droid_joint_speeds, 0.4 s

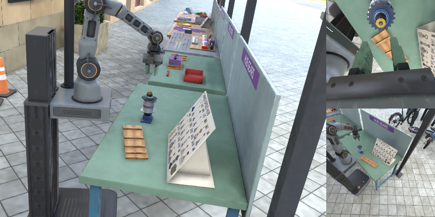R joints -10 -3 124 0 59 122, 384 56 1127, 0 0 -100, 93 -38 0, 35. Torso joints 578. Base. Camera 227 -1645 1617, 13 92 -37, 99 -10 11

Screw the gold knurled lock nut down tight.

done
